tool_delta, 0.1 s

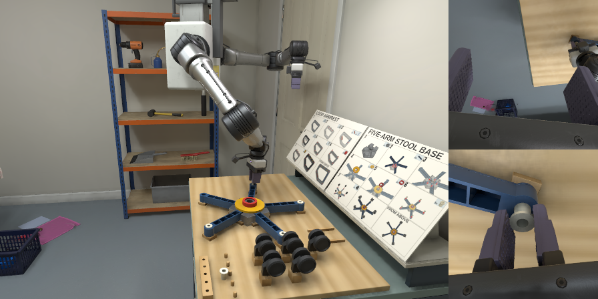R 144 501 1183, -5 100 -2, -32 0 95, 22. L 352 94 1403, 0 100 0, -20 0 -98, 94. Base. Camera 1406, 0 29 96, 100 -1 0

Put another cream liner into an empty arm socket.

R501500511500494500478 L500500500
